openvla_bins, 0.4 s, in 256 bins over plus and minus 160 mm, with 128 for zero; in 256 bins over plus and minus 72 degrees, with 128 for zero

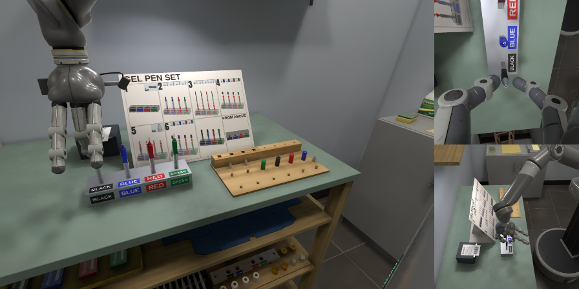R -290 2 506, 0 92 38, 32 37 -88, 20, tips 0 -23 176, 30 125 157, 0 20 178, -30 125 157. Camera 389, 3 -89 -46

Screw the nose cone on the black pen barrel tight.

128 128 128 128 128 128 0 128 133 128 128 128 128 128 117 126 128 128 128
